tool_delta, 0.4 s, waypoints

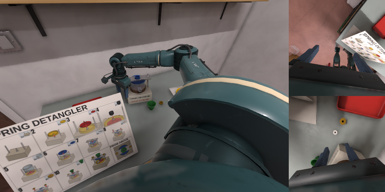R -129 426 499, -1 100 0, -79 -1 62, 51. L -482 162 9, 0 100 0, 63 0 78, 110. Base. Head -51 41. Camera 551, 0 66 75, 100 0 0

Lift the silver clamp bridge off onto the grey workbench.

R427505405500500538515 L500500500 B500500500 E501500
